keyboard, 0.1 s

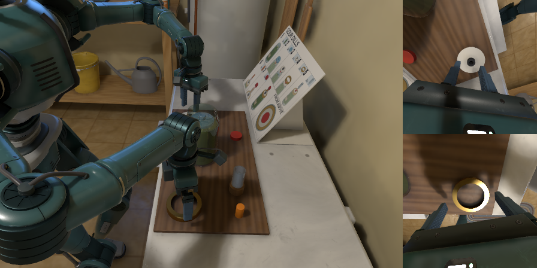R -26 555 439, 0 100 0, 24 0 -97, 110. L -20 528 808, -1 100 0, -78 -1 62, 43. Base. Camera 608, 2 63 78, 100 -4 0

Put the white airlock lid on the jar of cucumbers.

L> f8 w1
